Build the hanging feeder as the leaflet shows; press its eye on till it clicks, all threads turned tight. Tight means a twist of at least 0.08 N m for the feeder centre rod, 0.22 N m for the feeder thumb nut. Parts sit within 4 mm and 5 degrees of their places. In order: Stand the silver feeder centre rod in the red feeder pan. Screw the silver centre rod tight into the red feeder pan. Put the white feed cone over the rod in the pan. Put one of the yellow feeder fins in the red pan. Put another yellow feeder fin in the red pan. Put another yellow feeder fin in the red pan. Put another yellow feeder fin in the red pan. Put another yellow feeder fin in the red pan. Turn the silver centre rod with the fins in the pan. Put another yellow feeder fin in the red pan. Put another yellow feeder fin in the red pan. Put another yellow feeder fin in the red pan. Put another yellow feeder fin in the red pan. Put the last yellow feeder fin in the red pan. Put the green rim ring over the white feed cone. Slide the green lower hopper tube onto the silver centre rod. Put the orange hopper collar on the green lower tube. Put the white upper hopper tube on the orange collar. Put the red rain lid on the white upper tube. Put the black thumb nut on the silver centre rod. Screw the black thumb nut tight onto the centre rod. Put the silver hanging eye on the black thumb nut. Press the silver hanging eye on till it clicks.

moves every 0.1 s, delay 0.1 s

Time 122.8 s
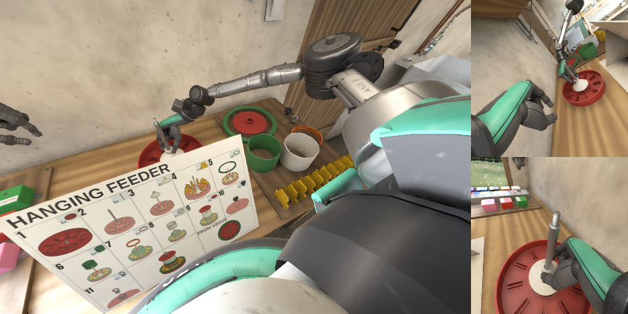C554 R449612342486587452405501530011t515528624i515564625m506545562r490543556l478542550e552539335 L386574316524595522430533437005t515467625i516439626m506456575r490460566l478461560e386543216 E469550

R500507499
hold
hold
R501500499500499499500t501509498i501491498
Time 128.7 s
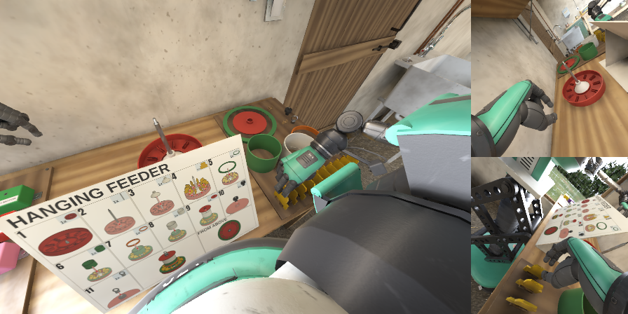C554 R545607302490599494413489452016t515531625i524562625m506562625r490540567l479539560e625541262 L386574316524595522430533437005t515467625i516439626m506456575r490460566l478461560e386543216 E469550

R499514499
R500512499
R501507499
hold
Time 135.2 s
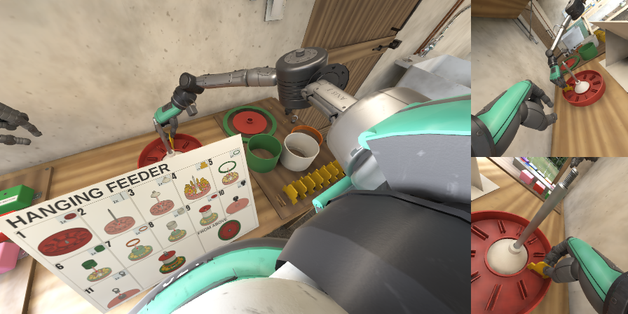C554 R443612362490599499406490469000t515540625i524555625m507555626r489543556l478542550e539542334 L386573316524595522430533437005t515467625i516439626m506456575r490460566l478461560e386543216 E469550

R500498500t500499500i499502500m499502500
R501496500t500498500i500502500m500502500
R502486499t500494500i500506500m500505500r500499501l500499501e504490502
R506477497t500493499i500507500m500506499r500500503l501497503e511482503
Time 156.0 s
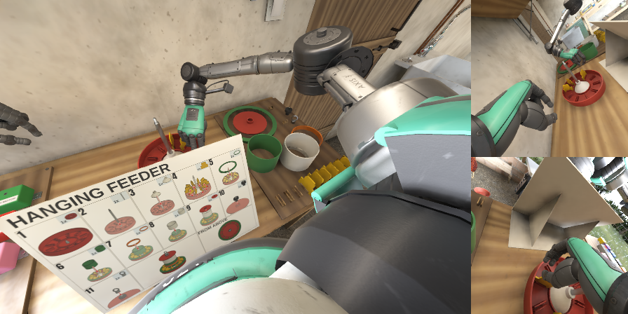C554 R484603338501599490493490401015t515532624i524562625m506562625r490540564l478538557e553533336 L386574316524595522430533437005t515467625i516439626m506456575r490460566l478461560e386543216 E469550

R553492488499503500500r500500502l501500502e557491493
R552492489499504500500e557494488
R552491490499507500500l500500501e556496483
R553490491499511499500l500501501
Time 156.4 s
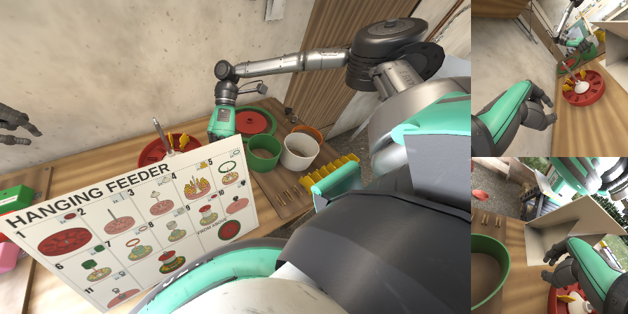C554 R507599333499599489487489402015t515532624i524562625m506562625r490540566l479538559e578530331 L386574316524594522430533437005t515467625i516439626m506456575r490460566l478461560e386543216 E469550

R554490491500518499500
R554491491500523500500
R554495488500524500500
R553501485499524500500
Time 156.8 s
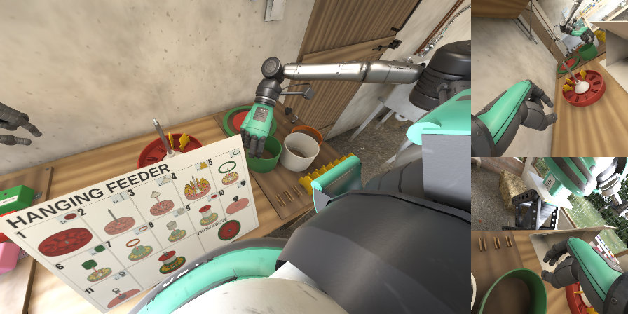C554 R530596329495599490457489410015t515532624i524562625m506562625r490540566l479539560e605534312 L386574316524595522430533437005t515467625i516439626m506456575r490460566l478461560e386543216 E469550

R551505483499522499500
R550508482500520499500e534519433
R550511482500519499500e526517432
R549512482499519500500
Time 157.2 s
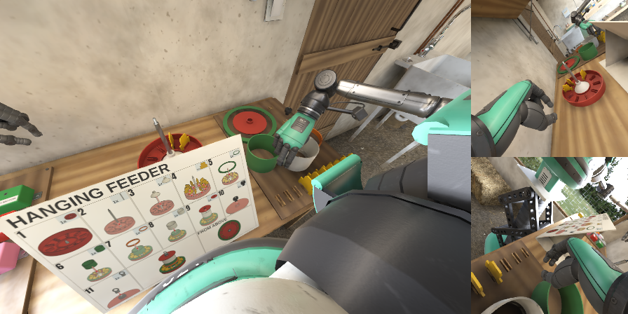C554 R552599321492599492431488428015t515532624i524562625m506562625r490540566l479539560e622541283 L386573316524594522430533437005t515467625i516439626m506456575r490460566l478461560e386543216 E469550

R545513483499518500500
R537513486500517499500
R525512490500514499500
R514509495500510499500
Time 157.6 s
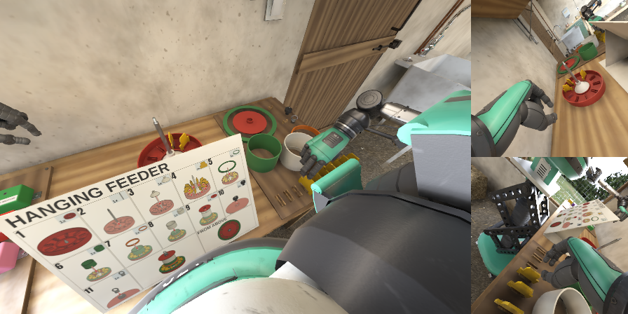C554 R567605315489599494415488448015t515532624i524562625m506562625r490540566l479539560e624542261 L386573316524595522430533437005t515467625i516439626m506456575r490460566l478461560e386543216 E469550

R506505498500505499500
R502502500500502500500
hold
hold
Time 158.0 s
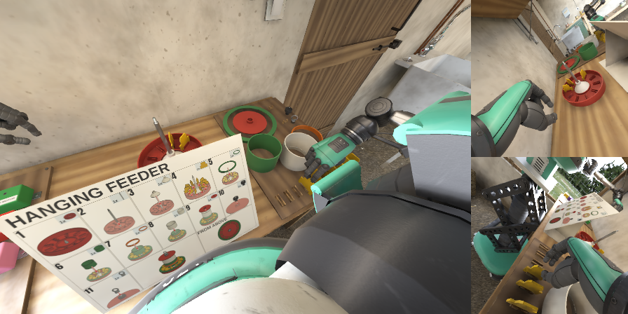C554 R569606315489599494413488453015t515532624i524562625m506562625r490540566l479539560e624542258 L386573315524595522430533437005t515467625i516439626m506456575r490460566l478461560e386543216 E469550

hold
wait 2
R499506499500499500500e500504501 Le500500501
R499512499
R499513500
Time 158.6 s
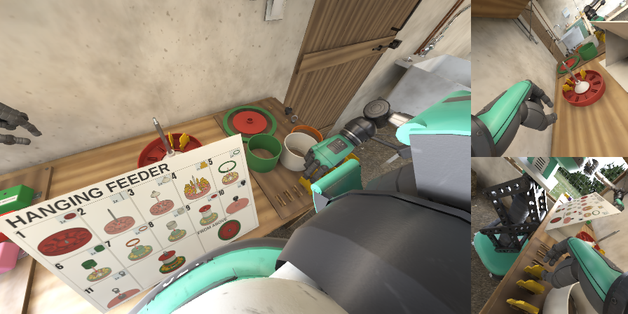C554 R569609314489599494413488452015t515532624i524562625m506562625r490540566l479539560e624543259 L386573316524595522430533437005t515467625i516439626m506456575r490460566l478461560e386543216 E469550

R500511500500500499500
R500507500
hold
hold
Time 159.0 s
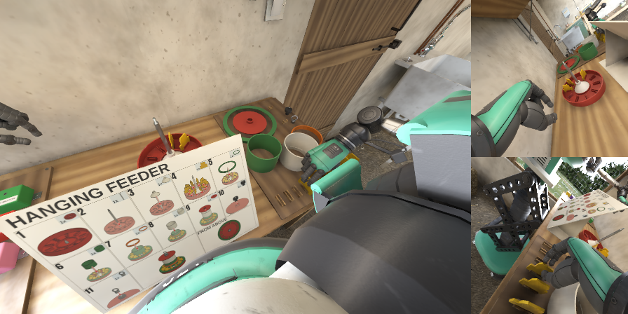C554 R569613315490599494413489452015t515532624i524562625m506562625r490540566l479539560e624543260 L386573316524595522430533437005t515467625i516439626m506456575r490460566l478461560e386543216 E469550

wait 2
R500500500t500503500i500497500m500497500
R500501500t500505500i500495500m500495500
Rt500505500i500495500m500495500
R500501500t500505500i500494500m500495500
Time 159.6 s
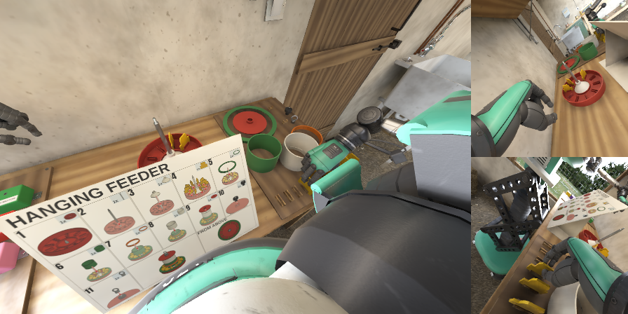C554 R569613315490599494413489452007t515536625i524558626m506558626r490540566l479539560e624543260 L386573316524595522430533437005t515467625i516439626m506456575r490460566l478461560e386543216 E469550

R500501500t500505500i500494500m500495500
R500501500t500505500i500494500m500495500
R500502500t500503499i499497499m500498499
R500500500t501512495i498494497m500496497r500500498l500500498
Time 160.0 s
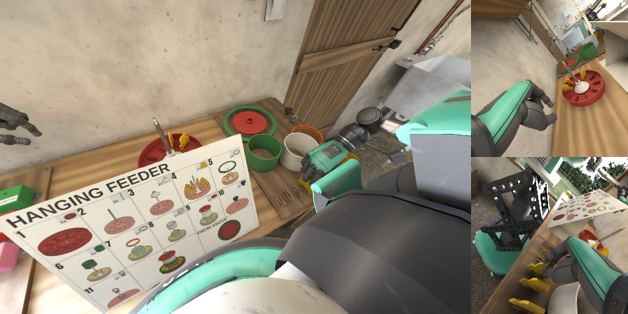C554 R569613315490599494413489452001t515538625i525554626m506554626r490540566l479539560e624543261 L386573316524595522430533437005t515467625i516439626m506456575r490460566l478461560e386543216 E469550

R500490500t502520491i497491495m500493495r500500497l501500497
R499478500500499500500t502522491i497490495m499491495
R494465500500497500500i497489495r500500497l501501497e500499498
R487457502500495500500t502520492r500500497e501500503
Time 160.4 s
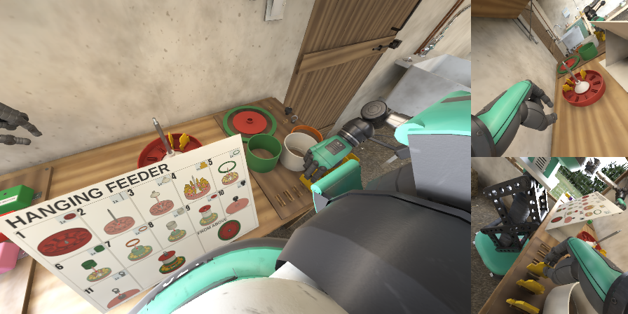C554 R568604315490599494414489450000t515540624i523554625m505554625r490540563l479539557e624543259 L386573316524595522430533437005t515467625i516439626m506456575r490460566l478461560e386543216 E469550

R476460505500493500500l500500498e500499520
R465467508499491500500r500500497l500500498e500498534
R457477514499491501500e497495547
R454486520500491501500r500501497l500501498e492493556
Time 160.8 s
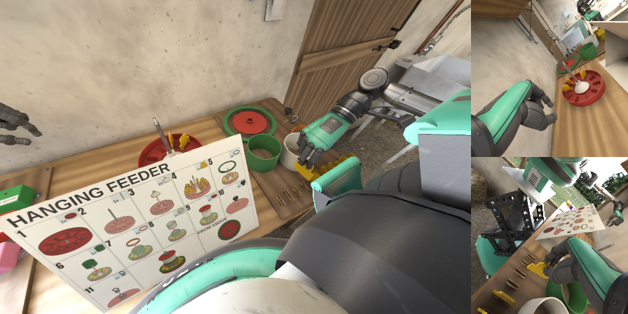C554 R554590318491599493421489440000t515540624i523554625m505554625r490540560l479540554e624542273 L386574316524595522430533437005t515467625i516439626m506456575r490460566l478461560e386543216 E469550

R454492523500491500500e486492560
R454496524500492500500
R453498524500493501500r500501498l500501498
R452500523500494501500
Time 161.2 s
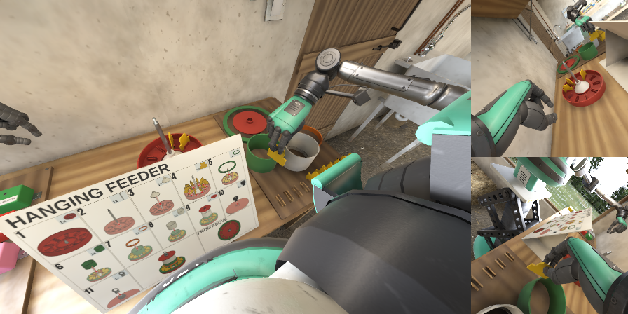C554 R534587328493599491429489431000t515540624i523554625m505554625r490541558l478541552e615537299 L386573316524595522430533437005t515467625i516439626m506456575r490460566l478461560e386543216 E469550

R452502520501495501500
R451504517501495501500r500501499
R449505512501496501500
R448506507501496501500
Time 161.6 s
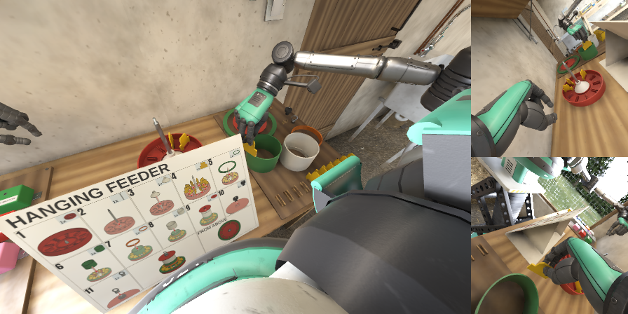C554 R512588335493599491435489425000t515540624i523554625m505554625r490542556l478542551e599532319 L386573316524595522430533437005t515467625i516439626m506456575r490460566l478461560e386543216 E469550

R448507502501497501500e459492529
R449508499500498501500
R450509496500498501500
R450511493501498501500
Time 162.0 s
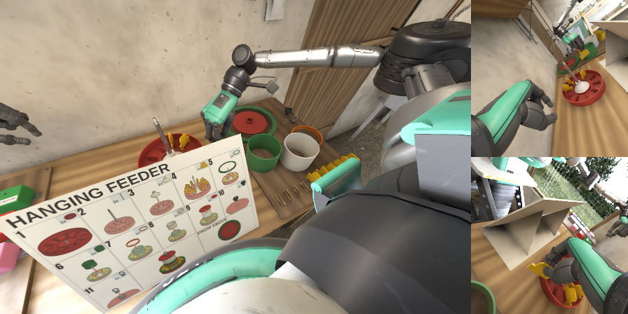C554 R490591335494599490438489422000t515540624i523554625m505554625r490542556l478542551e580530330 L386573316524595522430533437005t515467625i516439626m506456575r490460566l478461560e386543216 E469550

R451513491e456502515
R453516490501499500500e458503511
R461519490e462508508
R470520491500500501500e472508504
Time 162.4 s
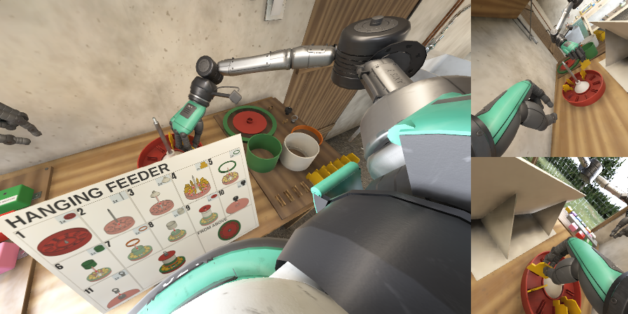C554 R470598330495599491440490421000t515540624i523554625m505554625r490542556l478542551e561531335 L386573316524595522430533437005t515467625i516439626m506456575r490460566l478461560e386543216 E469550

R483519495
R493514498
R498508499
R500502500
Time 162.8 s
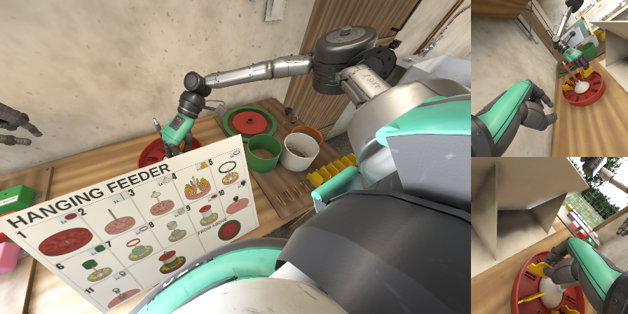C554 R465604329494599491440489421000t515540624i523554625m505554625r490542556l478542551e556535335 L386574316524595522430533437005t515467625i516439626m506456575r490460566l478461560e386543216 E469550

hold
hold
hold
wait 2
R501506499501501500500
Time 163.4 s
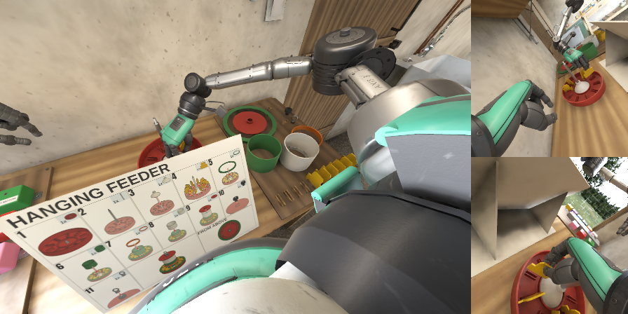C554 R465604329494599491440489421000t515540624i523554625m505554625r490542556l478542551e556535335 L386574316524595522430533437005t515467625i516439626m506456575r490460566l478461560e386543216 E469550

R501513498502502500500
R502515498501502500500
R502514499
R501513500
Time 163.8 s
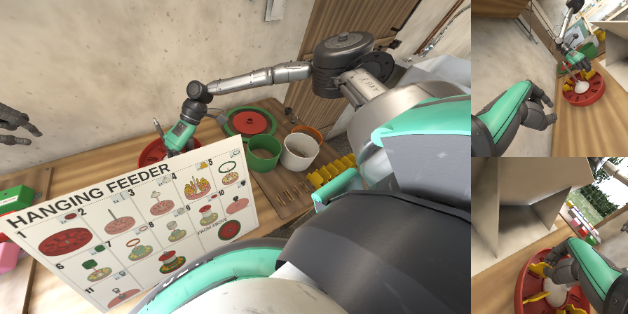C554 R466610329494600493438490422000t515540624i523554625m505554625r490542556l478542551e557537335 L386574316524595522430533437005t515467625i516439626m506456575r490460566l478461560e386543216 E469550

R499512500
R499507500
hold
hold
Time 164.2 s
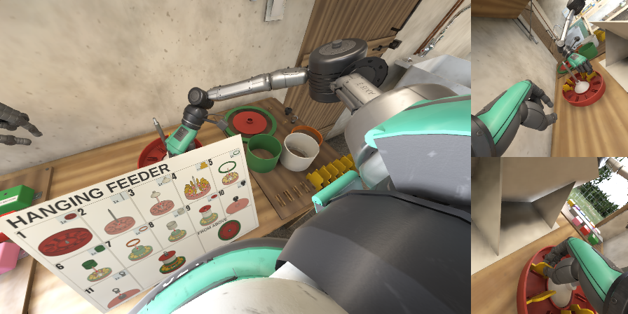C554 R465614329494600493438490422000t515540624i523554625m505554625r490542556l478542551e556539335 L386574316524595522430533437005t515467625i516439626m506456575r490460566l478461560e386543216 E469550

R500499501t502515494i498491497m500493497
Rt501505498i500497499m500498499
R500498500t500499500i500501500m500501500
Rt500499500m500501500
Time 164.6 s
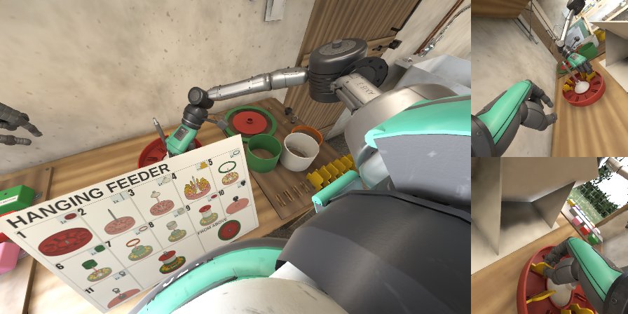C554 R465613329494600493438490422001t515539624i524554626m505555625r490542556l478542551e556539335 L386574316524595522430533437005t515467625i516439626m506456575r490460566l478461560e386543216 E469550

R500498500t500499500i500502500m500502500
R500496500t500498500i500502500m500502500e500495500
R501487500t500495500i500506500m500506500r500499501l500499501e503490500
R505478500t500494500i500506500r500497503e508487500
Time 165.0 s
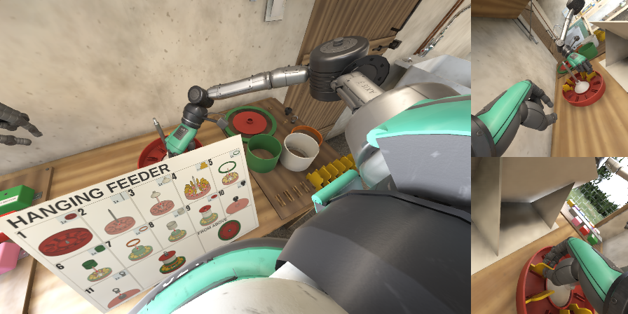C554 R465611329493600493438490422007t514536624i524558626m505558625r490542556l478541551e556537335 L386574316524595522430533437005t515467625i516439626m506456575r490460566l478461560e386543216 E469550

R521479501500501500500m501504500r500498506l501498505
R538485502500502500500l501499504
R549489502500503500500t501499500
R552491502500504500500r500500502l500500502e549494485
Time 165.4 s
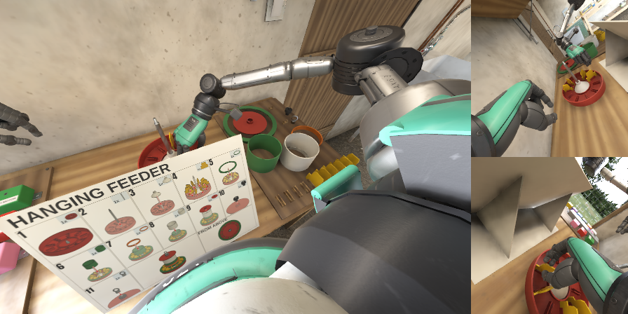C554 R480604330493600493435490424015t515532624i524562626m506562625r490540562l479540555e572533333 L386574316524594522430533437005t515467625i516439626m506456575r490460566l478461560e386543216 E469550

R552492502499504500500r500500502
R551493501499503499500r500500502l500500502
R552494500500504499500r500500502
R552494500500505499500r500500502l500500502
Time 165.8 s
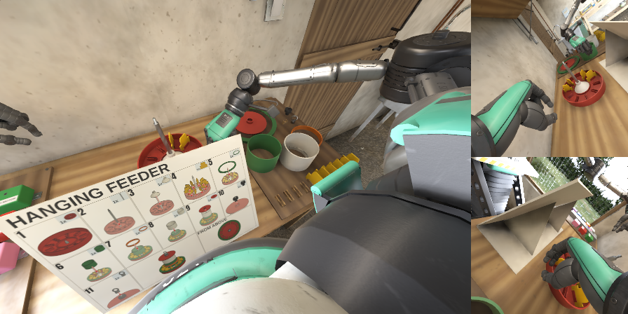C554 R502600330492599494431490429015t515532624i524562626m506562625r490540564l478540557e594533322 L386574316524594522430533437005t515467625i516439626m506456575r490460566l478461560e386543216 E469550

R552493499499505499500r500500502
R552493497499506500500
R551495492499509500500l501500501
R550497487499511499500
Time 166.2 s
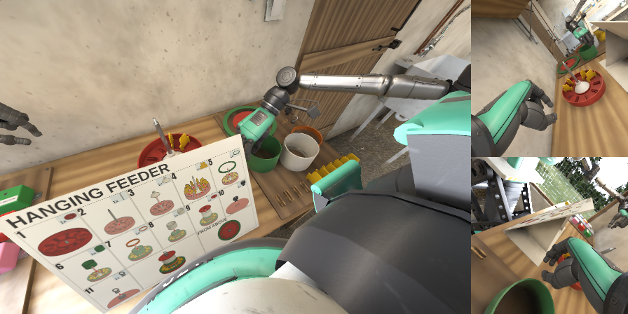C554 R524598328490599494424488436015t515532624i524562626m506562625r490540566l478539559e612536304 L386574316524594522430533437005t515467625i516439626m506456575r490460566l478461560e386543216 E469550

R550500486500510499500e529512443
R551504487500508499500e522512445
R551507489499505499500e516508450
R552508491499504499500e510504456
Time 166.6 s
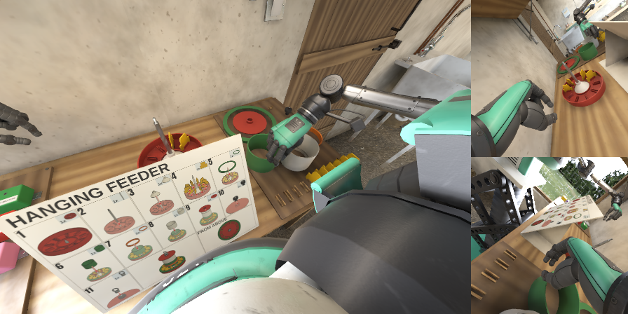C554 R546599323490599495416489446015t515532624i524562626m506562625r490540566l479539559e623540280 L386573316524594522430533437005t515467625i516439626m506456575r490460566l478461560e386543216 E469550

R552509493499503499500e506503462
R552509494499502499500e504501467
R548509495499502499500e502501473
R542510496499502499500
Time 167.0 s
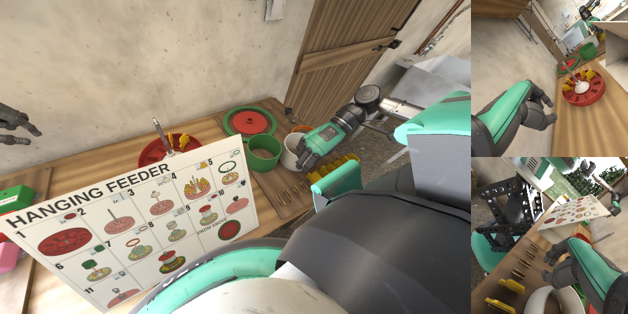C554 R567603320489599495414488450015t515532624i524562626m506562625r490540566l479539559e625541265 L386573316524595522430533437005t515467625i516439626m506456575r490460566l478461560e386543216 E469550

R531510497
R520509498500501499500
R509506499
R503502500
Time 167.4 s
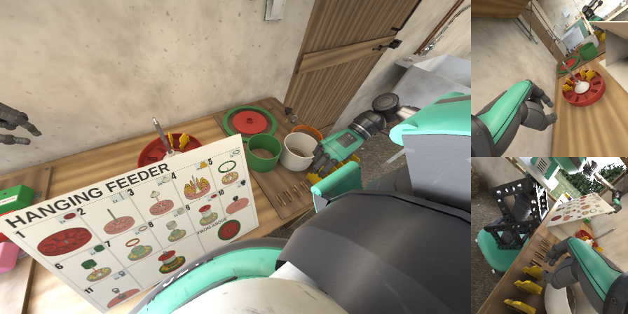C554 R577607319489599495413488452015t515532624i524562626m506562625r490540566l479539559e625541261 L386573315524595522430533437005t515467625i516439626m506456575r490460566l478461560e386543216 E469550

hold
hold
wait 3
R500505499500500501500
R499511499
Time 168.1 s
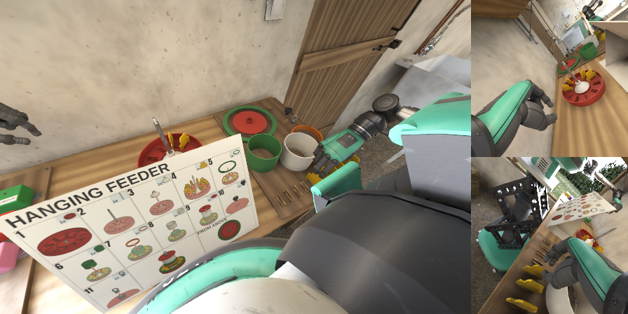C554 R577607319490599495413488452015t515532624i524562626m506562625r490540566l479539559e625541261 L386573315524595522430533437005t515467625i516439626m506456575r490460566l478461560e386543216 E469550

R499513499500500501500
R500511499
R500506500
R500502500
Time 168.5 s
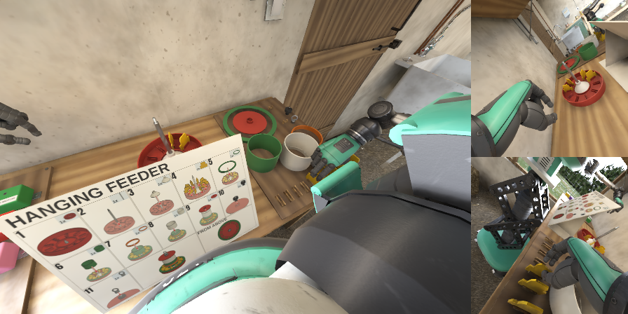C554 R577612319488599494413487452015t515532624i524562626m506562625r490540566l479539559e625541262 L386573315524595522430533437005t515467625i516439626m506456575r490460566l478461560e386543216 E469550

hold
hold
R500500500t500504500i500494500m500495500
R500501500
Rt500504500i500494500m500495500
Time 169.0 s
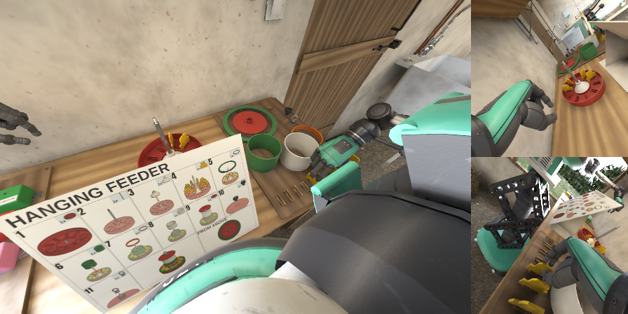C554 R577613319488599495413487452009t515534624i524558626m506559625r490540566l479539559e625541262 L386573316524595522430533437005t515467625i516439626m506456575r490460566l478461560e386543216 E469550

R500501500t500504500i500494500m500495500
R500501500i500494500m500495500
R500501500t500504500m500495500
R500502500t500503499i499496498m500499499
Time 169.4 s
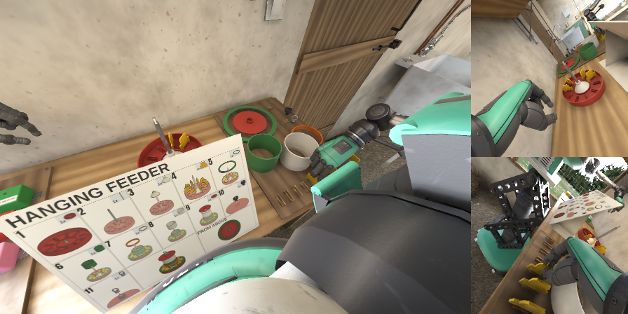C554 R577613319488599495413487452001t515537625i524553626m506553626r490540566l479539559e625541263 L386573316524595522430533437005t515467625i516439626m506456575r490460566l478461560e386543216 E469550

R500500500t501511496i498494497m500496497r500500498l500500498
R500490500t502519492i497491495m499493495r500500497
R497478500500501500500t502521492i497489496m499492496l500500497
R485467500500506500500r500500497e499500490
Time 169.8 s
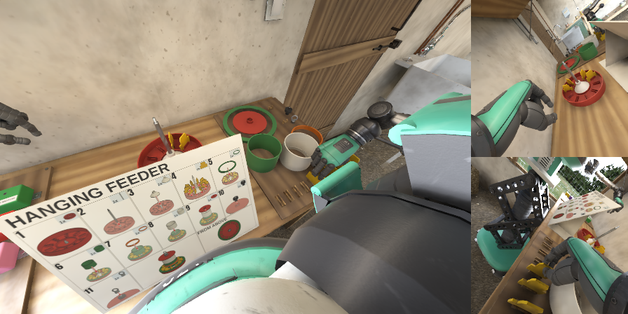C554 R576609319488599495413487452000t515539624i523553625m506553624r490540564l479540557e625540261 L386573315524595522430533437005t515467625i516439626m506456575r490460566l478461560e386543216 E469550

R472463499500511500500m500492496r500500497l501501498e498502487
R462467499500515500500t503519492i498488495r500500497l501501498
R455473501500517500500r500500497l500501498
R450479505500518501500
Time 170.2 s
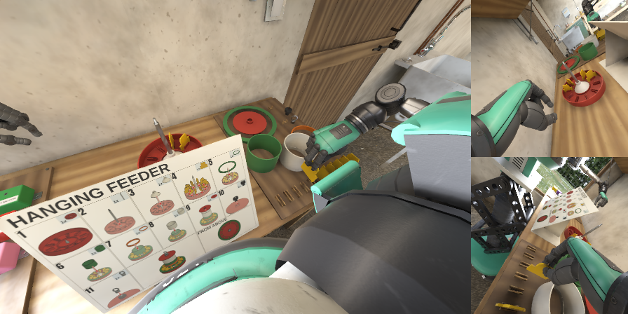C554 R561595319489599497405488471000t515539624i524551626m506553625r490540560l479541554e625541258 L386574316524595522430533437005t515467625i516439626m506456575r490460566l478461560e386543216 E469550

R448483508500518501500i497490496r500501497l500500498
R448486511500517501500
R449488514500516501500l500501498e500498531
R450489517500514501500r499501499
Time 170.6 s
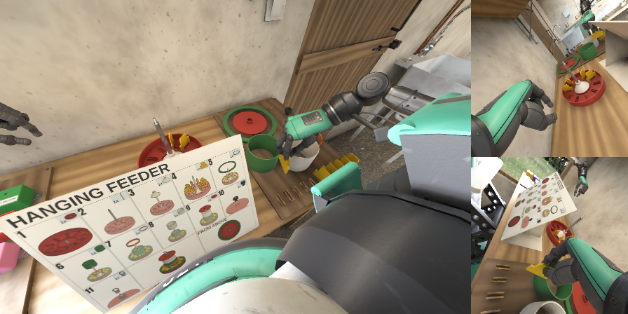C554 R539588323488599499401488496000t515539624i525552626m506553625r491541558l479541552e625539267 L386573316524595522430533437005t515467625i516439626m506456575r490460566l478461560e386543216 E469550

R450490521501513501500
R450492523501513501500
R451493524501513501500r500501499l500500499
R451494525501513501500
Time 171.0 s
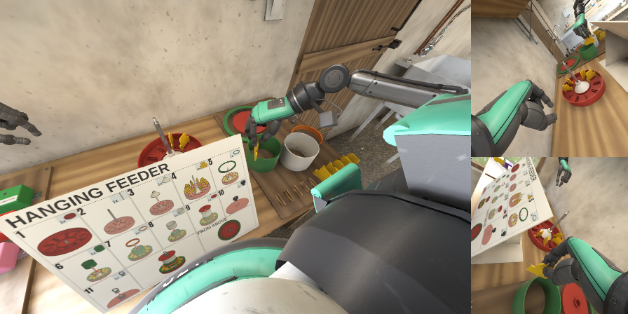C554 R518584332489599501402489516000t515539624i525552626m506553625r490542557l478542552e620535290 L386573316524595522430533437005t515467625i516439626m506456575r490460566l478461560e386543216 E469550

R450494525501513501500
R450496524501514501500
R450498523500516500500
R449500521500518500500e456494547
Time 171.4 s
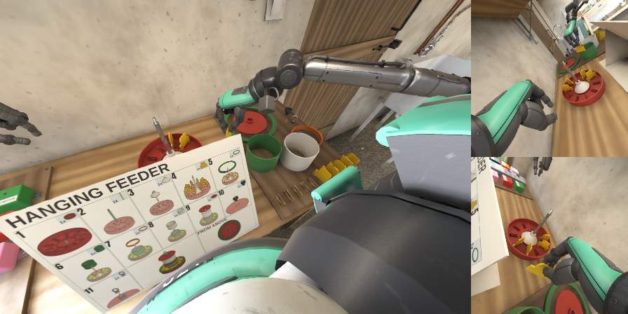C554 R496582343489599503407489536000t515539624i525552626m506553625r490542556l478542551e605534312 L386573316524595522430533437005t515467625i516439626m506456575r490460566l478461560e386543216 E469550

R448503520501520500500
R450510518502522500500
R452519515501523500500
R460529512501523500500
